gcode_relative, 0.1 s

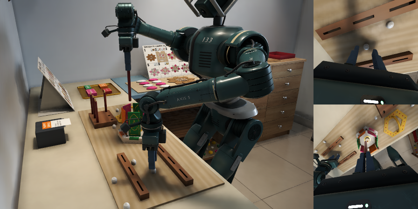R 451 -5 1097, 0 0 -100, -40 -92 0, 5. L 475 284 833, -1 0 -100, -51 -86 0, 38. Base. Camera 754 944 1294, -39 -86 -34, -91 41 -1

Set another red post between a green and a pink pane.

T1 G91 G1 X-6.0 Y21.2 Z-1.1 A0.1 B0.0 C-2.2 S0.0
